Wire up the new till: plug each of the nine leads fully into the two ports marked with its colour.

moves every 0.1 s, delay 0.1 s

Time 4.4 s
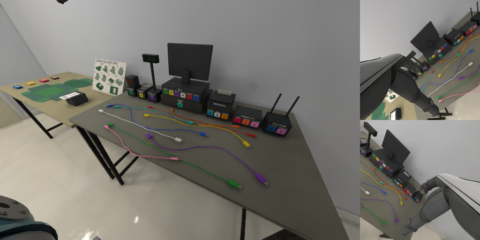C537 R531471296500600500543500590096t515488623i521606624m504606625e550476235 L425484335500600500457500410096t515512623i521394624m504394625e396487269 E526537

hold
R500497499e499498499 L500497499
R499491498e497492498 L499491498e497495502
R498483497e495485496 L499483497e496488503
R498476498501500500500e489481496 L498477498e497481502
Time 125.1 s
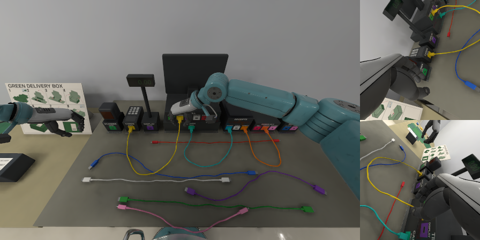C545 R502594337500599512403497525024t516528624i521567625m504567625e591550298 L396592324494600507438501421024t515472624i521434625m504434626e366535235 E500546

R509500493499514501500 L493502503500481499500
R509501494499514501500 L493502502500481499500
R510501496499514500500 L493502502500481500500
R511501497499514500500 L493502503500481500500
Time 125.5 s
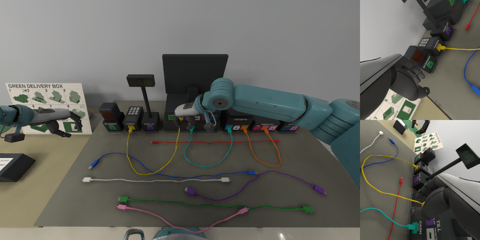C545 R506595334501599511411496545024t516528624i521567625m504567625e595550296 L393593326493600505462502407024t515472624i521434625m504434626e366527235 E500546

R512501497499514500500 L493502503500481499500
R512501497499514501500 L493502503500481499500
R511501498499514501500 L493502503500481499500
R512501498499514500500 L493502502500480499500e499506502
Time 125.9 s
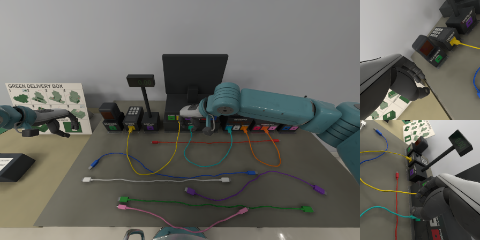C545 R511596333503600509422497562024t516528624i521567625m504567625e599551294 L390594327493600503489502401024t515472624i521434625m504434626e366527236 E500546

R513501499499514500500 L493501502500480499500e500505505
R513501499499514500500 L493501503500481500500e499507505
R513501499499514500500 L493502503500481500500
R513501499499514500500 L492502502500481499500
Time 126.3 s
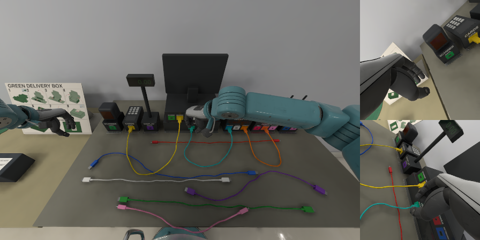C545 R516596332504600507437497577024t516528624i521567625m504567625e601552292 L387594327494600501518502402024t515472624i521434625m504434626e366530237 E500546

R514502499499514500500 L493502502500481499500
R514502499499514500500 L493502503500481500500
R513501499500514500500 L493502503500481500500
R513501499500514500500e502498499 L493502503500481499500
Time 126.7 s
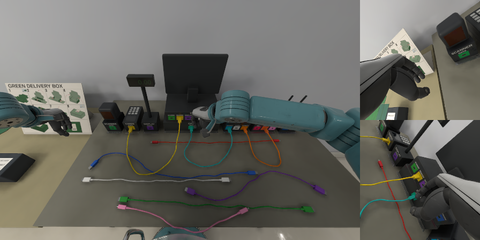C545 R522596332504600504454498589024t516528624i521567625m504567625e603553291 L384595328494600499545502411024t515472624i521434625m504434626e368524243 E500546

R513501499499514501500 L493502502500481499500
R513501499499514501500 L493502502500481499500
R513501499499514500500 L493501503500481499500
R513501499499514500500 L493501503500481500500
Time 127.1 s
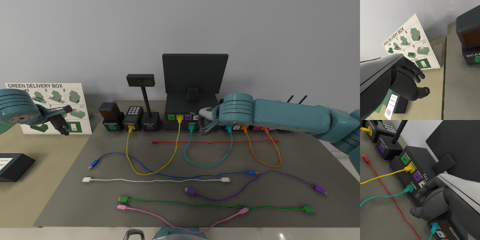C545 R527597331504600503474498596024t516528624i521567625m504567625e604553290 L381596329496600498568501427024t515472624i521434625m504434626e371519251 E500546

R513501499499514500500 L492502502500481500500
R513501499499513500500 L493502502500482499500
R511501500500511500500 L494502502500485499500
R508501500500509500500 L496501502500488500500
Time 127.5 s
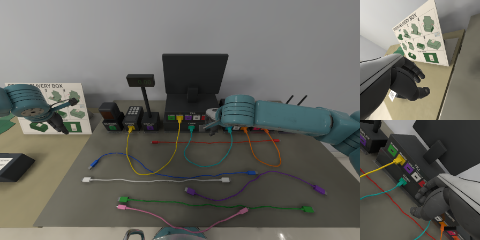C545 R533597331504600501494500600024t516528624i521567625m504567625e605553289 L378597330498600497586500448024t515472624i521434625m504434626e375516258 E500546

R505501499 L497500501
L499500500500498500500
R500500500
hold
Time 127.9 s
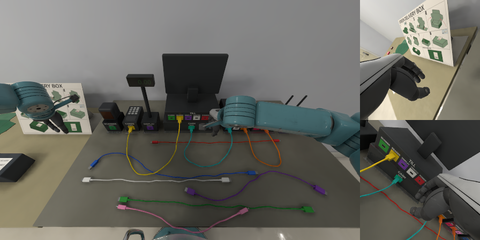C545 R535597330504600500502500600024t516528624i521567625m504567625e605554289 L377597331499600497591500458024t515472624i521434625m504434626e376516261 E500546

hold
hold
B497498500
B490491500
B481482500
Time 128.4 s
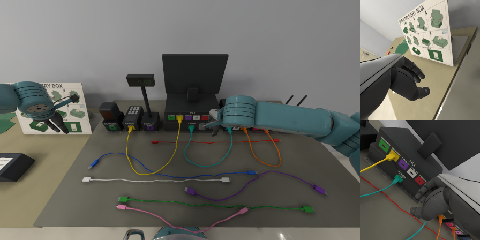C545 R535597330504600500502500600024t516528624i521567625m504567625e605554289 L377597331499600497591500458024t515472624i521434625m504434626e377515260 E500546

B471473499
B464465499
B459460499
B456458499
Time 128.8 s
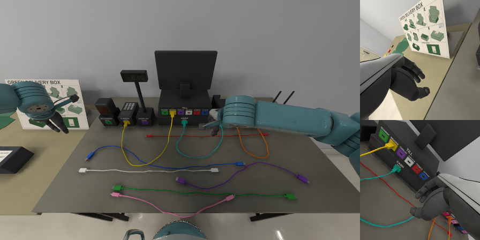C545 R535597330504600500502500600024t516528624i521567625m504567625e605554289 L377597331499600497591500458024t515472624i521434625m504434626e377516261 E500546

B456459499
B459461499
B465466499
B472473500
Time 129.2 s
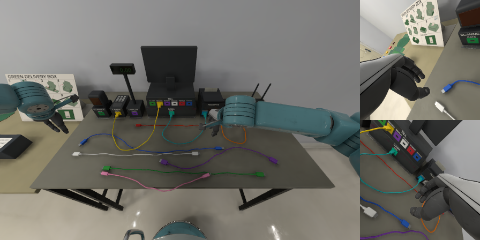C545 R535597331504600501502499600024t516528624i521567625m504567625e605554290 L377597331499600497591500458024t515472624i521434625m504434626e376516261 E500546

B481482500
B491492500
hold
hold
